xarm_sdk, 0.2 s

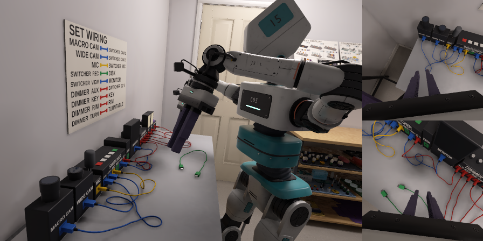R 408 -227 145, 25 1 -97, 7 -100 0, 28. L 571 254 261, 38 4 -93, 10 -99 0, 21. Base. Camera 742 784 468, -32 -92 -23, -95 30 9
right.set_servo_cartesian([407.7, -227.3, 144.5, 179.9, -14.8, 3.9])
right.set_gripper_position(183)
left.set_servo_cartesian([571.4, 254.3, 260.8, 180.0, -22.2, 5.9])
left.set_gripper_position(141)
base.move(0.0, 0.0, 0.0)

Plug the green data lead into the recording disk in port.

right.set_servo_cartesian([409.7, -204.2, 130.1, 179.8, -17.1, 21.3])
left.set_servo_cartesian([571.6, 254.7, 260.7, 180.0, -22.2, 5.9])
